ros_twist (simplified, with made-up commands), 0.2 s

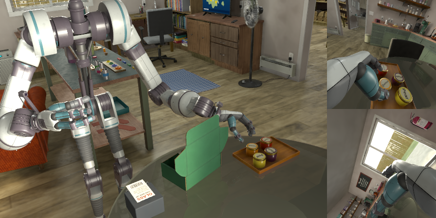R 686 -172 487, 20 96 17, 97 -22 6, 119, tips 21 -14 152, 30 130 154, 6 130 155. L 640 558 102, 67 18 -72, 26 -97 0, 68, tips 21 -13 153, 30 -102 155, 6 -102 155. Camera 1587 -345 881, -81 40 -43, 48 88 -8

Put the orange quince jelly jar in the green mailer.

right_twist: {linear: {x: 0.000, y: 0.000, z: 0.000}, angular: {x: 0.00, y: 0.00, z: 0.00}}
right_gripper: {position: 0.119}
right_thumb: {thumb_x: 0.000, thumb_y: 0.000, thumb_z: 0.000}
right_index: {index_x: 0.000, index_y: 0.000, index_z: 0.000}
right_middle: {middle_x: 0.000, middle_y: 0.000, middle_z: 0.000}
left_twist: {linear: {x: 0.072, y: 0.035, z: -0.121}, angular: {x: 0.00, y: 0.00, z: 0.00}}
left_gripper: {position: 0.069}
left_thumb: {thumb_x: 0.000, thumb_y: 0.000, thumb_z: 0.000}
left_index: {index_x: 0.000, index_y: 0.000, index_z: 0.000}
left_middle: {middle_x: 0.000, middle_y: 0.000, middle_z: 0.000}
